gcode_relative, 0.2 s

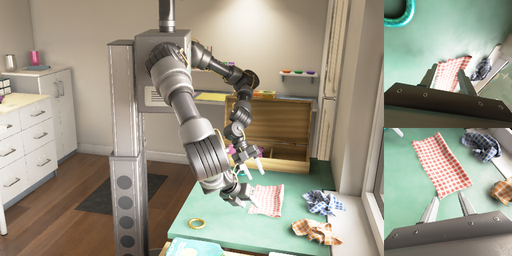R 368 -218 47, 56 43 -71, 80 -50 33, 48. L 419 38 50, 46 -35 -82, 82 -20 54, 49. Base. Camera 209 -1473 742, -4 95 -31, 100 4 1

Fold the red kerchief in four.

T1 G91 G1 X1.7 Y-4.3 Z6.0 A2.7 B4.2 C-4.5 S79.5
T2 G91 G1 X2.9 Y-4.4 Z4.8 A1.7 B0.6 C-2.5 S88.9
